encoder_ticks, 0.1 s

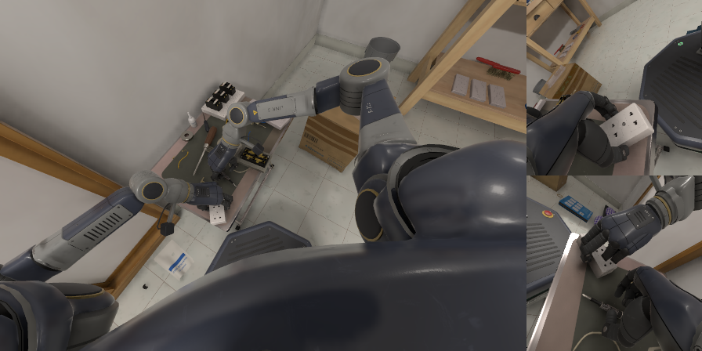R joints 21 80 -110 80 -59 50 108, 407 20 503, 0 0 -100, -40 92 0, 12, tips 18 28 106, 17 67 108, 6 43 74, -10 41 66, -21 39 59. L joints 64 59 -113 113 80 -57 -48, 300 80 489, 0 0 -100, 11 99 0, 46, tips 15 -15 124, 24 -76 125, 7 -76 125, -10 -42 56, -22 -42 51. Torso joints 243. Camera 92 -19 1083, 42 -14 -90, -31 -95 0
2287,2961,791,2956,1381,2619,3275,12,18,28,106,17,67,108,6,43,74,-10,41,66,-21,39,59,2774,2718,766,3333,2953,1403,1498,46,15,-15,124,24,-76,125,7,-76,125,-10,-42,56,-22,-42,51,243

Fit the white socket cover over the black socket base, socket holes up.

2358,3036,800,3059,1392,2601,3358,12,18,27,107,18,67,108,6,43,74,-10,41,65,-22,39,60,2769,2730,789,3351,2960,1390,1522,31,16,-33,121,23,-65,124,6,-67,123,-11,-42,56,-21,-42,51,243
